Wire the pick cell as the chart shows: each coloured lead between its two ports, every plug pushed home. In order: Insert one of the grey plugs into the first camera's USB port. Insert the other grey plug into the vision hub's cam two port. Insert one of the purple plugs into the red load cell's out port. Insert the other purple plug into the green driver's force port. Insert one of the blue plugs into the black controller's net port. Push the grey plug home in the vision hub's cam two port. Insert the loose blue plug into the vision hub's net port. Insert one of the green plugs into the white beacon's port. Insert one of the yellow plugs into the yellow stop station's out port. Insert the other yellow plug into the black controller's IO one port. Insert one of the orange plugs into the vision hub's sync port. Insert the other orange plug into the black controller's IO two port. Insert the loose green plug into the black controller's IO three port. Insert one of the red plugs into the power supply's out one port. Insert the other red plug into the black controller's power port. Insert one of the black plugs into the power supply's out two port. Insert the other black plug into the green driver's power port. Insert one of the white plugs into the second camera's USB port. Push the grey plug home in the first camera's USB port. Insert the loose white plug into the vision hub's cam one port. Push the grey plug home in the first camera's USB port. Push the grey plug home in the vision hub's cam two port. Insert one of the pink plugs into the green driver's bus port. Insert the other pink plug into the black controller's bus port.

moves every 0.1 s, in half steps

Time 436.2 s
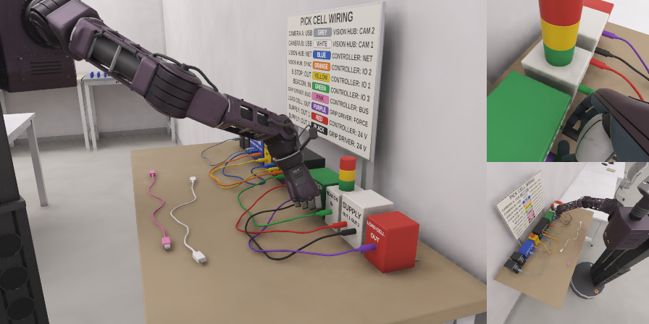C518 R537600469529583547526541412011t513522590i515554591m505537557r491535550l482534545e464527439

Ri500501500m500500505l500499502
R490500498i500499500m500500504r500500503l500500501
R482500495i500498501m500500503r500500502l501500501e498488486
R475498494m500500502l501500501
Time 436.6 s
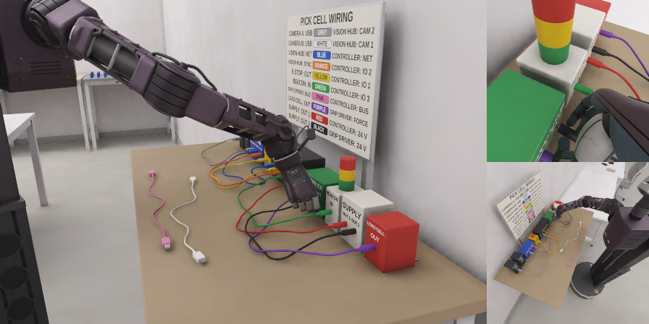C518 R535600468529583547525541412008t514525590i515554592m505537561r491534554l482533547e463526438

R477498493m500500502r500500502l501500501
R482498495501500502500m500500501l500500501
Rl500500501
Rl500500501
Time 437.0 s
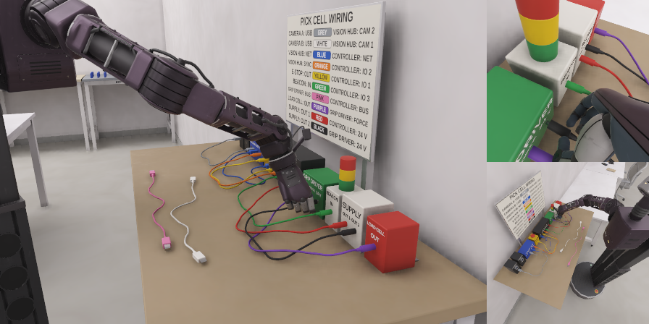C518 R533600467529583547525541412007t514525590i515554592m505537563r491534556l482533549e462524435

Rl500500502
hold
R495500502
R489500500
R485502500
R484502498
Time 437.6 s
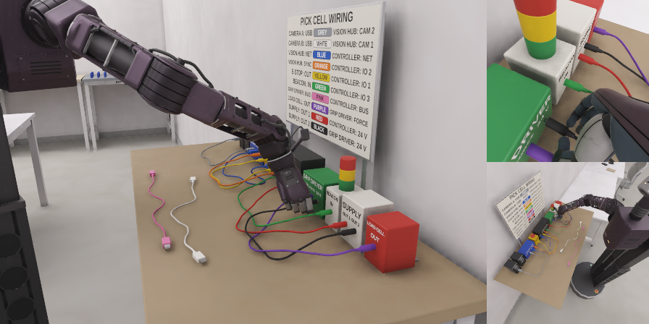C518 R532600467529583547525541412007t514525590i515554592m505537563r491534556l482533550e462524434

R487502499
hold
hold
hold
Rt500504500i500495500
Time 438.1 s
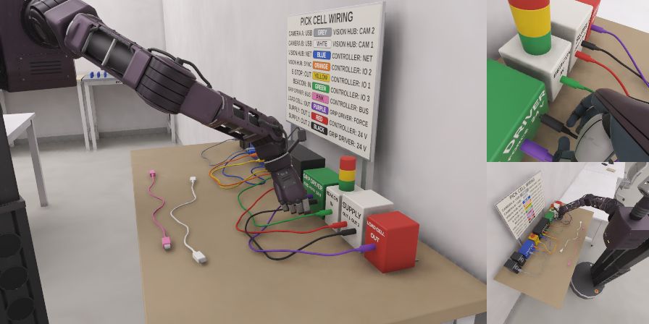C518 R530601467529583547525541412007t514525590i515554592m505537563r491534556l482533550e462524433

hold
Ri501495500
Rt500502500
Rt500502500
Rt500501500
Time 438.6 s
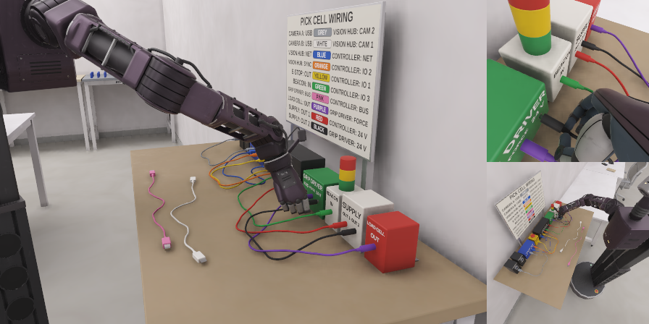C518 R530601467529583547525541412000t514530591i516548592m505537563r491534556l482533550e462524433

Rt501503498i501495497m500500499r500500499l501500499
Rt501508495i501490494m500500497r500500497l501500498
R498498501t501511494i502487493
R499494498t501509495i502490495m500500497l501500498
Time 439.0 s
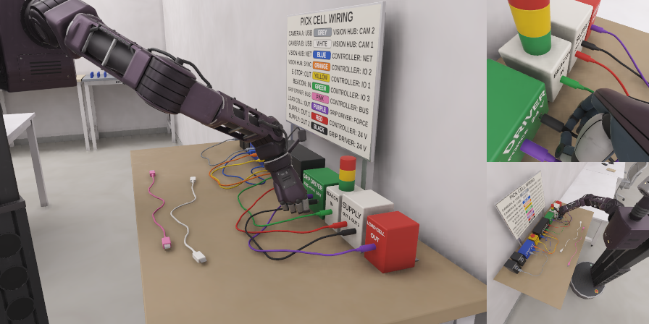C518 R530601467529583547525541412000t515531589i516545590m505537560r491534553l482533548e462524433

Rt501507496i502491496m500500497r500500498l501500498
R503494501t500506497i501493496r500500498
R504498505t500505498i501494497m500500497r500500498l500500498
R508498507t501504499i501496498r500500498l500500498
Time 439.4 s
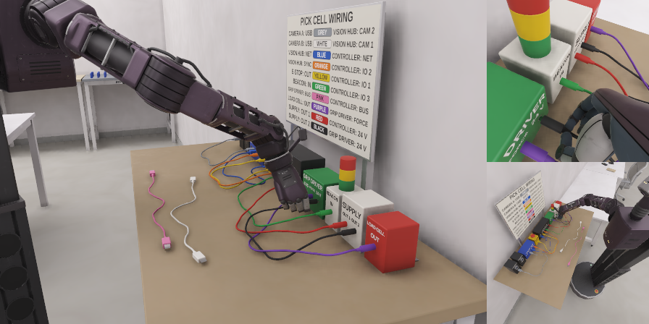C518 R530600466529583547525541412000t514531589i516545591m506537556r491534551l482533546e462523433

R510500507t501502499i501497499m500500497r500500498
R512500508t501502500m500501498r500501498l500501499
R515500509t501501500i500497499m500501500r500501499
R515498509m500500502r500501500
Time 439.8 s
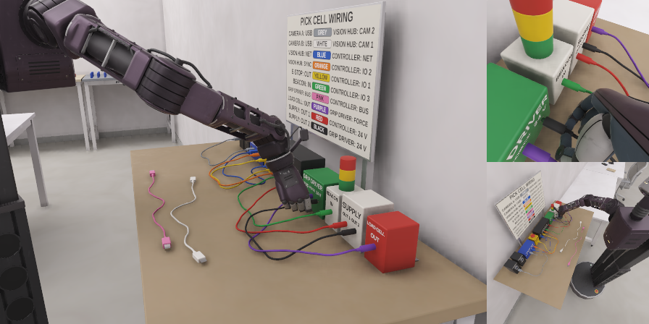C518 R531600466529583547525541412000t514530590i516546591m506538555r492534549l482534545e462524434

R516498510i500498500r500500501l500500501
R518498511m500499502r500500502l500500502
Rm500500502
R513500509
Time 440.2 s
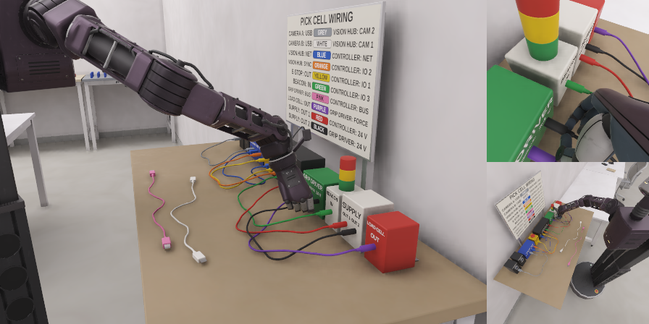C518 R533600467529583547525541412000t513530590i515548593m506537557r492534551l482534546e462525436

Rt502501500r500500501
Ri501496498m500500501
Ri501495497
hold
R501498506t503503500
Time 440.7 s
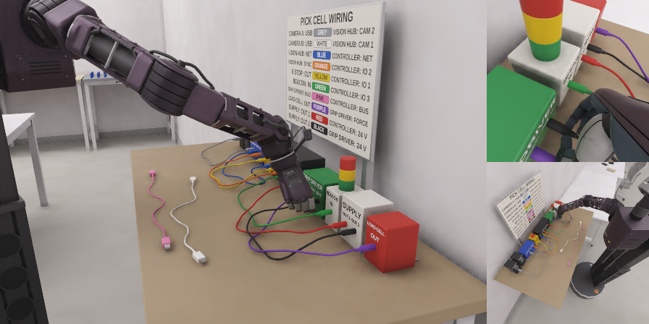C518 R533600467529583547525541412001t513528591i515548593m506537558r492534552l482534547e463525436

R497496503t502503499m500500499r500500499
R495496502t500501499i501498499m500500499r500500499
R496496502t499499499i500501500m500500501r500500501
Rt499497500i500503500m500500501r500500501
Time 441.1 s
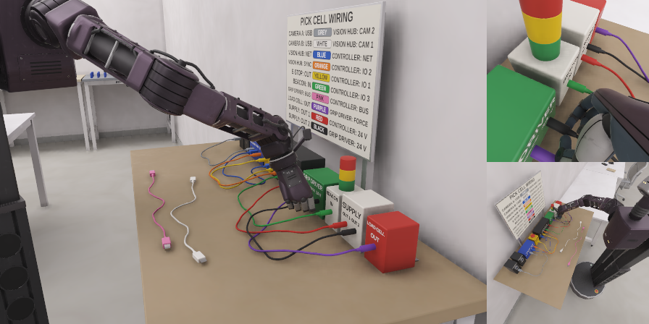C518 R533600467529583547525541412003t513528590i515550593m506537558r492534552l482534547e462525435

Rt499495500i499505499
Rt500495500i499506499m500500502r500500501l500500501
Rt501499500i499504499m500500503r500500502
Ri500501499l500500501
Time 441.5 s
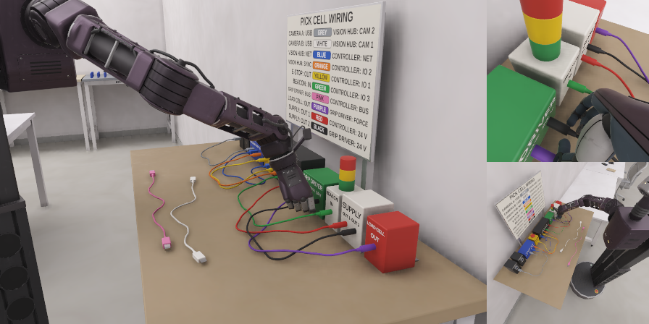C518 R533600467529583547525541412009t513524590i514555592m506537561r492534554l482534548e462525435

R496496500t501501500r500500502l500500501
R490484498t501500500m500500501l500500501
R481466493
R473446488
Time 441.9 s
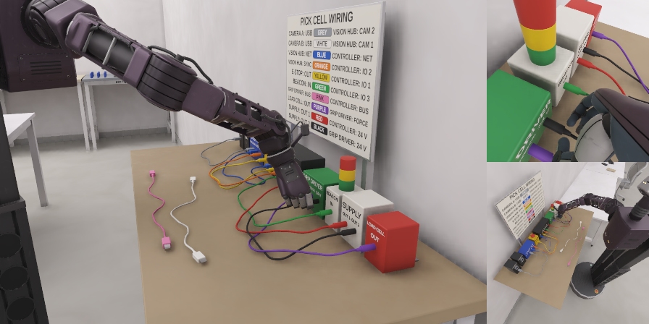C518 R531596466529583547525541412009t514524590i515555591m506537562r492534555l481534549e462523433

R467436484l501499502
R470442487
R476456491l501500501
R485474496500500500500l501500500
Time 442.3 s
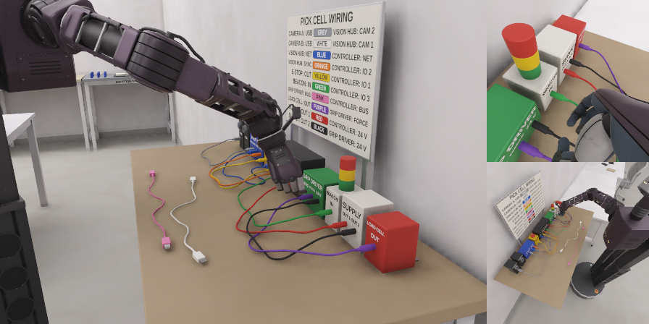C518 R526586464529583547525541412009t514524590i515555591m506537562r492534555l482533550e460513425

Rl500499500
Rl500499500
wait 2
Rt500499501i499501502
Rt500495507i498508509
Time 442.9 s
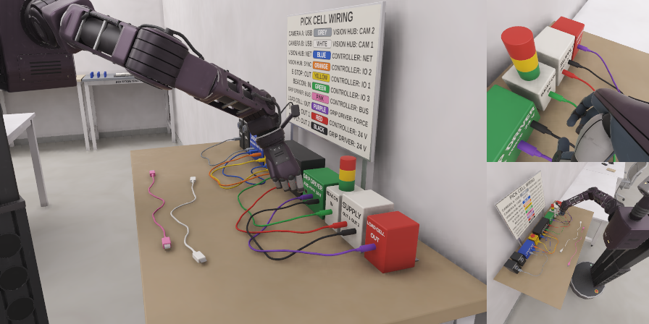C518 R526586464529583547525541412010t514524591i514556593m506537562r492534555l482532550e460512424

Rt500482513i498520513
Rt501471512i499528510
Rt500473506i500524503
Rt499483500
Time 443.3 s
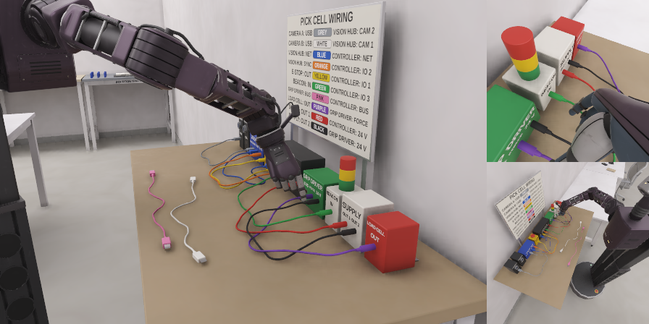C518 R526586464529583547525541412054t515495604i512586605m506537562r492534555l482532550e460512424

Rt498492499i501505499
hold
Ri500501500
hold
B497502504
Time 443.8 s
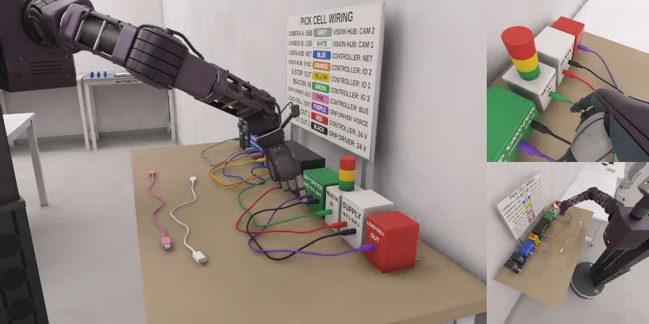C518 R526586464529583547525541412060t513490603i513589604m506537562r492534555l482532550e460512424

B488507516
B475514532
R492494501 B462521548
B452526560
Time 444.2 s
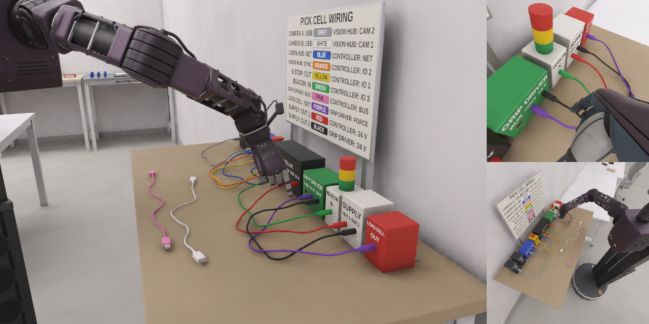C518 R516586478524583550534541415060t513490603i513589604m506537562r492534555l482532550e455511430

B446529567
B445529569
B448528567
B454524559
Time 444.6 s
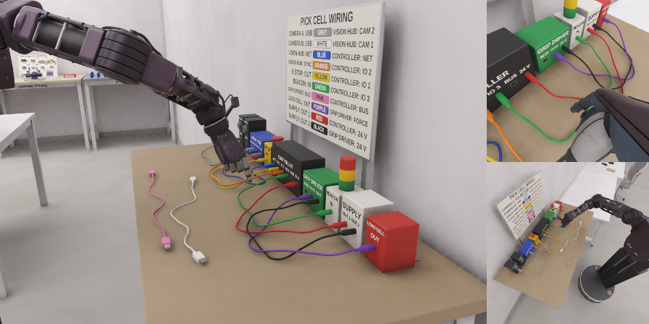C518 R490586501514583554549541423060t513490603i513589604m506537562r492534555l482532550e441512443

B464520546
B477513530
B490506513
hold
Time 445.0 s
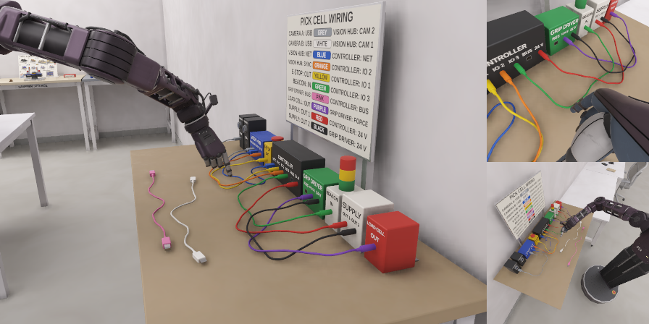C518 R480585508510583555555541427060t513490603i513589604m506537562r492534555l482532550e433512448

hold
hold
hold
hold
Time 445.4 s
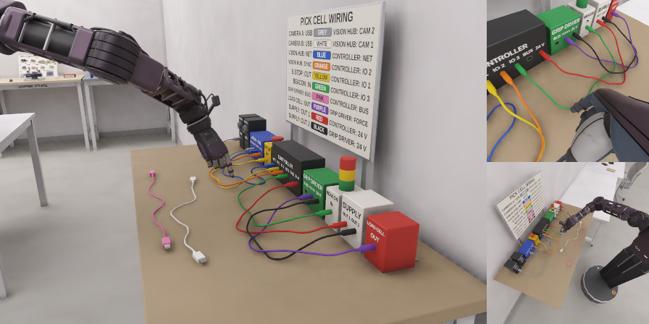C518 R481586508510583554555541427060t513490603i513589604m506537562r492534555l482532550e434512448

hold
hold
R497500503499498498500t500502500i500499500
R486496508498488495500t500516501i500489501
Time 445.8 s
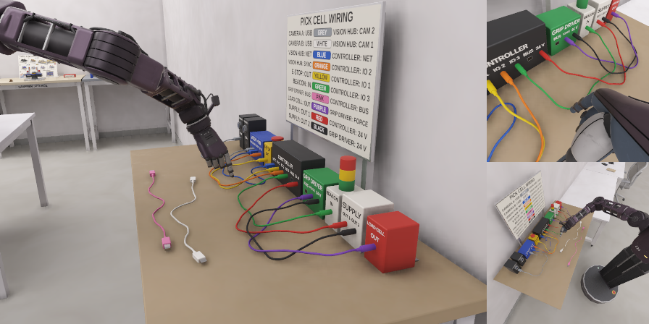C518 R481586509510583554556540427058t513491604i513588604m506537562r492534555l482532550e434512448

R474492516494474487500i500489501
R463492521493460479500t500514501i500485501
R456494529493448475500t500512500i500486500
R454500529495444474500t500513500i500487500
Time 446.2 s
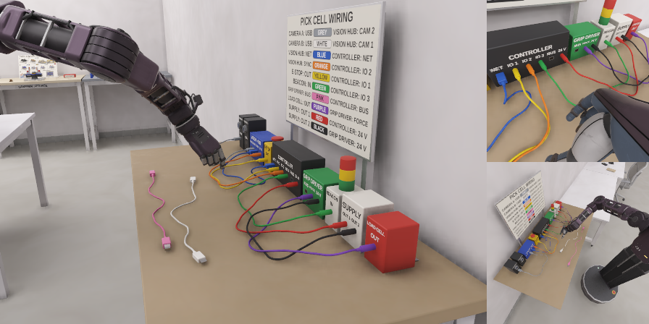C518 R474585513507585553578529444030t513510605i513569605m506537562r492534555l482532550e433511446

R454504529497442473500t500512500i500488500
R453514528501442473500t500503500i500496500
R451520528504440474500t501513497i502485497m500500498r500500499l500501499
R453530528506442475500t500501500i500498500m499500500r500499500l500501500
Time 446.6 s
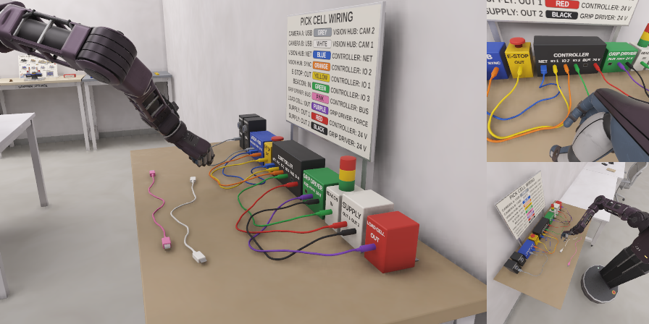C518 R465588518501584555597513479011t513522604i514556604m506537561r492534555l482533550e432511444

R455534527508444474500t500513497i501487497m500500499r500500499l500500499
R464530523508452479500t499497501i499504501m500500501r500500501l500500501
R472522517507464486500m500500501
R483512512505480491500
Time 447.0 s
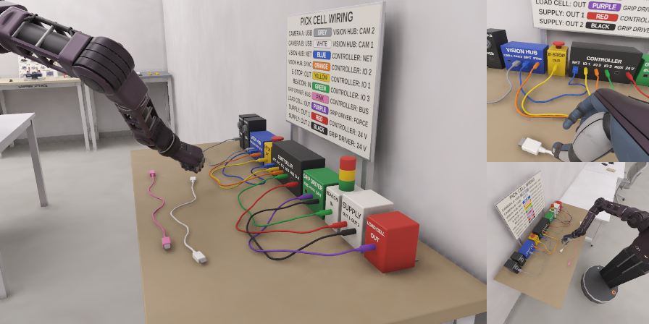C518 R459593522494581558600501508012t513522604i513557605m505537562r492534555l482533550e431515443

hold
hold
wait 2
R497510508
R497522517
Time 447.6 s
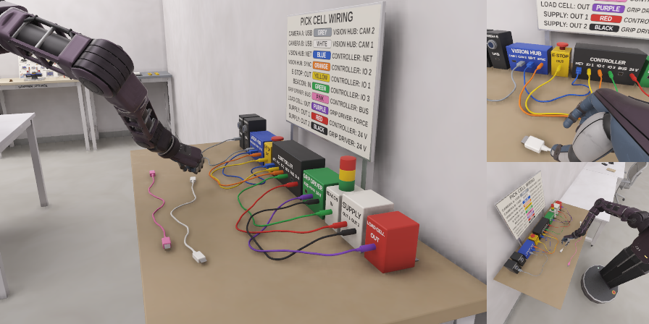C518 R458594523495581558600500509014t512521604i513558605m505537562r492534556l482533550e430517443

R496536530
R496540535
R495538533
R495528524500500500500
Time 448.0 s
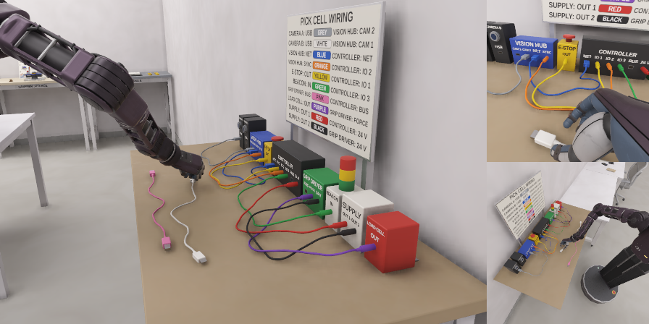C518 R458601529494581559600500510014t512520604i513559605m505537562r492534556l482533550e428526448

R497520517
R497516512
R497514512e498512516
R499512512
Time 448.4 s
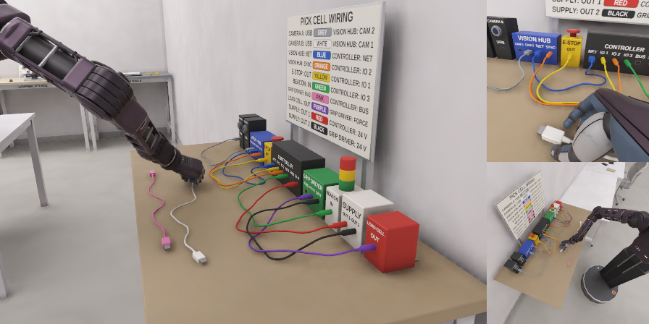C518 R457605531494581559600500510014t512520604i513559605m505537562r492534556l482533550e427529450

R497508508
hold
hold
Rt499505500i500497500
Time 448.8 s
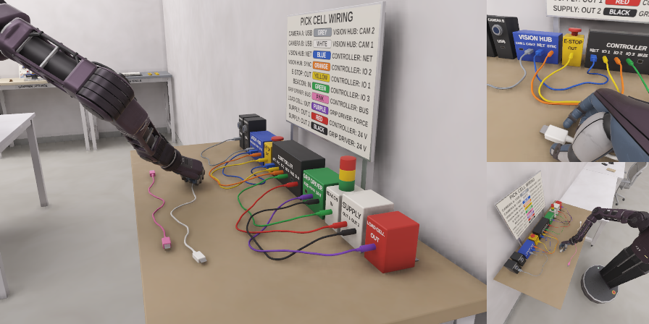C518 R457605532494581559600500510014t514521604i513558605m505537562r492534556l482533550e427530452

hold
Ri500496500
Rt499505500i500496500
hold
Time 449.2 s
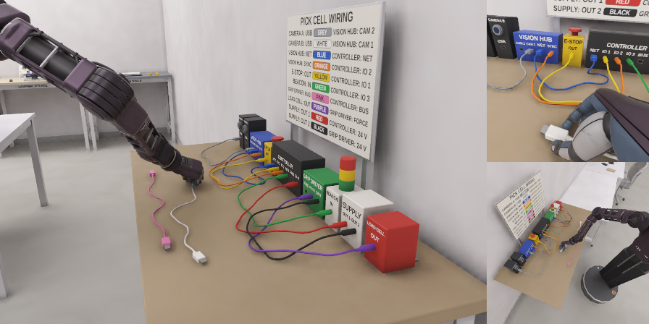C518 R457605532494581559600500510007t514526605i513555605m505537562r492534556l482533550e427530452

Rt499504500i500496500
Rt498503500i500496500
Rt499504498i500497499
Rt499509497i501493498m500500498r500500498l500500498
Rt500514495i502488496m500500497l501500498
